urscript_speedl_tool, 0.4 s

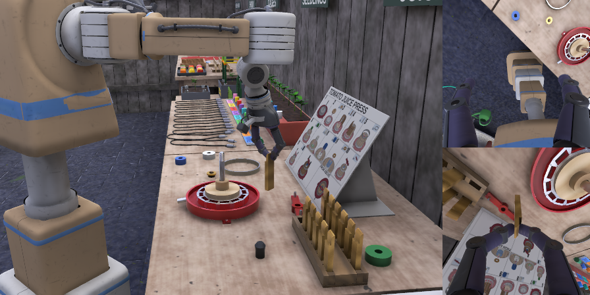R 119 360 1032, 21 95 22, -70 -1 71, 0, tips 0 -8 145, 0 8 146. L -264 113 1335, 0 100 0, 76 0 -65, 126, tips 0 75 146, 0 -74 147. Base. Camera 533, -1 31 95, 100 2 0

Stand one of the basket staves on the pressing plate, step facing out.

speedl(in_tool([-0.010, 0.171, -0.008, 0.36, -0.01, 1.16]), a=5) # right
rq_move(255) # right
set_thumb([0.000, 0.000, 0.000]) # right
set_index([0.000, 0.000, 0.000]) # right
speedl(in_tool([0.000, 0.000, 0.000, 0.00, 0.00, 0.00]), a=5) # left
rq_move(0) # left
set_thumb([0.000, 0.000, 0.000]) # left
set_index([0.000, 0.000, 0.000]) # left
set_base([0.000, 0.000, 0.000])
